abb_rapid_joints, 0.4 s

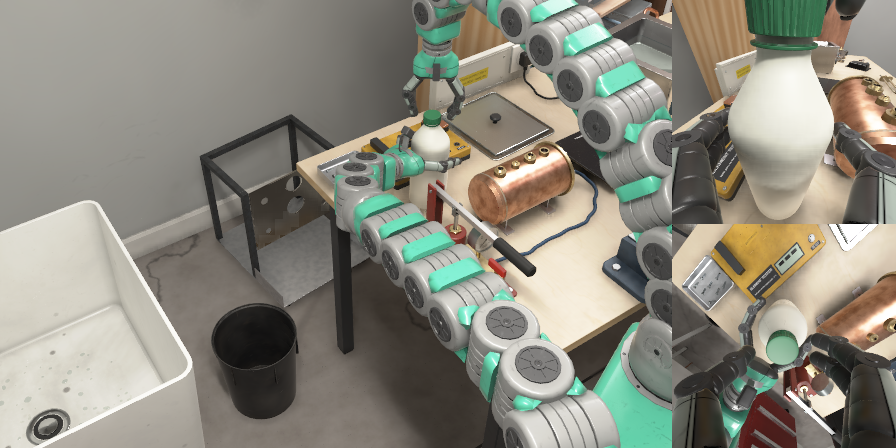R joints 26 17 -2 9 3 31 126, 690 -479 250, 0 0 -100, -85 -53 0, 60, tips 0 -41 145, 12 37 146, -12 37 147. L joints -37 30 5 4 78 22 -11, 687 -483 142, -11 -95 -28, -99 12 -1, 106, tips 0 62 146, 12 -60 147, -12 -63 147. Camera 28 722 1176, 46 -58 -68, -81 -59 -4
T_ROB_R: MoveAbsJ [25.8,16.5,-2.2,9.2,2.7,31.1,126.1], vmax, fine, tool0;
T_ROB_R: g_MoveTo 60.2;
T_ROB_R: Set_thumb [0.0,-40.5,145.2];
T_ROB_R: Set_index [11.5,37.1,146.4];
T_ROB_R: Set_middle [-11.5,36.5,146.6];
T_ROB_L: MoveAbsJ [-36.7,29.6,4.9,4.1,78.4,22.2,-10.6], vmax, fine, tool0;
T_ROB_L: g_MoveTo 106.1;
T_ROB_L: Set_thumb [0.0,61.9,145.5];
T_ROB_L: Set_index [11.5,-59.7,147.0];
T_ROB_L: Set_middle [-11.5,-62.8,147.3];

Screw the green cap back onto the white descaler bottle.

T_ROB_R: MoveAbsJ [25.3,13.6,-1.8,11.3,2.9,29.6,125.8], vmax, fine, tool0;
T_ROB_R: g_MoveTo 80.4;
T_ROB_R: Set_thumb [0.0,-49.2,145.4];
T_ROB_R: Set_index [11.5,48.4,146.3];
T_ROB_R: Set_middle [-11.5,47.5,146.5];
T_ROB_L: MoveAbsJ [-36.0,27.5,6.4,6.9,78.1,22.8,-16.6], vmax, fine, tool0;
T_ROB_L: g_MoveTo 112.2;
T_ROB_L: Set_thumb [0.0,64.9,145.5];
T_ROB_L: Set_index [11.5,-63.8,146.9];
T_ROB_L: Set_middle [-11.5,-64.5,146.1];
